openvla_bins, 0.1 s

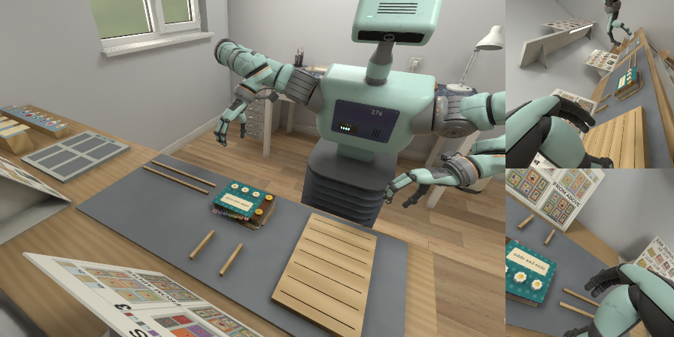R -59 -90 733, -1 81 58, -78 36 -52, 56, tips 12 5 104, 20 74 105, 5 74 105. L 332 73 563, -43 76 49, 90 30 32, 45, tips 12 -10 104, 18 -67 105, 3 -68 105. Base. Camera 1345, 2 -81 -58

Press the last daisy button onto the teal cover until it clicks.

128 127 128 128 128 128 179 128 128 128 128 128 128 128 128 128 128 128 128 128 128 128 140 129 127 129 127 128 129 128 128 128 128 128 128
